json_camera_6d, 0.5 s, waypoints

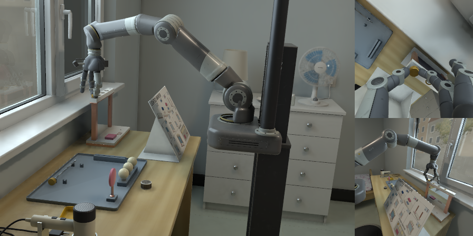R -391 -120 1984, -5 97 24, -48 -24 85, 20, tips 0 -23 176, 30 96 176, 0 21 178, -30 94 176. Base. Camera 653, 5 -97 -25
{"arm": {"position": [-0.391, -0.120, 1.984], "rotation": [-0.877, 0.069, -0.476, -0.478, -0.236, 0.846], "gripper": 0.020, "thumb": [0.000, -0.023, 0.176], "index": [0.030, 0.096, 0.176], "middle": [0.000, 0.021, 0.178], "ring": [-0.030, 0.094, 0.176]}, "base": [0.000, 0.000, 0.000]}

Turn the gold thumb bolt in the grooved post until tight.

{"arm": {"position": [-0.390, -0.121, 1.984], "rotation": [-0.862, -0.169, 0.478, 0.504, -0.181, 0.845], "gripper": 0.006, "thumb": [0.000, -0.014, 0.173], "index": [0.030, 0.096, 0.176], "middle": [0.000, 0.007, 0.173], "ring": [-0.030, 0.094, 0.176]}, "base": [0.000, 0.000, 0.000]}
